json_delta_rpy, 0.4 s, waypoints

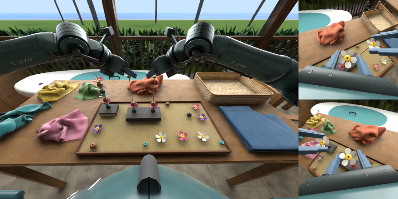R 506 -23 287, 56 47 -68, 64 -77 0, 52. L 506 85 288, 56 -47 -68, -63 -77 1, 51. Base. Head 0 41. Camera 113 0 483, 75 0 -66, 0 -100 0

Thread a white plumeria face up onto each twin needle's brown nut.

{"right": {"position": {"x": 0.4, "y": -0.1, "z": -59.2}, "grip": 0.45}, "left": {"position": {"x": 0.1, "y": -0.2, "z": -58.7}, "grip": 0.45}}
